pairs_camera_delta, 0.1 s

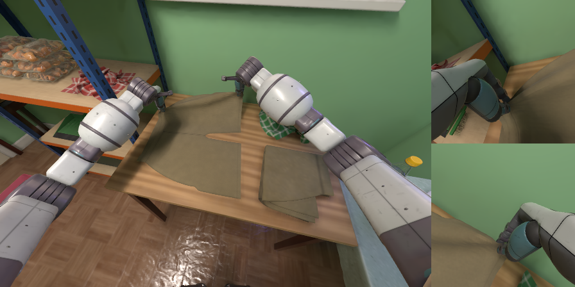R 127 -284 841, 2 43 90, 10 -90 43, 0, tips 21 46 153, 30 62 155, 5 60 153. L -294 -203 846, 1 45 89, 30 85 -44, 0, tips 22 -39 152, 29 -58 153, 5 -53 151. Base. Head 0 52. Camera 1386, 0 -62 -78

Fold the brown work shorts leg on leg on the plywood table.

R: position x=-1 y=-3 z=-26 rotation rx=+3.2 ry=+0.2 rz=-0.1 thumb thumb_x=+6 thumb_y=+35 thumb_z=-15 index index_x=-2 index_y=-25 index_z=-12 middle middle_x=+2 middle_y=-8 middle_z=-5 | L: position x=+0 y=+3 z=-15 rotation rx=+2.7 ry=+0.7 rz=+0.1 thumb thumb_x=+4 thumb_y=-34 thumb_z=-13 index index_x=-1 index_y=+20 index_z=-10 middle middle_x=+1 middle_y=+4 middle_z=-3 | base forward=+0 left=+0 turn_left=+0.0
